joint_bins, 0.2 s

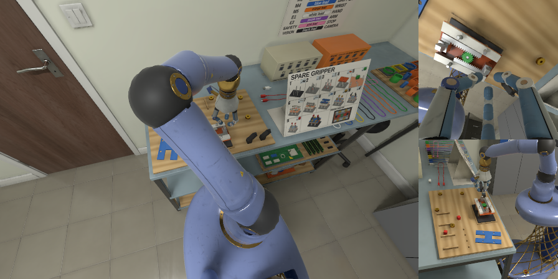R joints -52 39 -78 117 42 61 43, 437 -59 153, -1 -3 -100, 1 -100 3, 24, tips 0 -20 147, 17 10 146, -17 10 146. Torso joints 518. Base. Head -15 57. Camera 6 133 728, 52 -14 -84, -27 -96 0

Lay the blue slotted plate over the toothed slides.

128 128 127 128 128 128 128 44 128 128 128 128 128 128 128 128 128 128 141 128 128 128 128
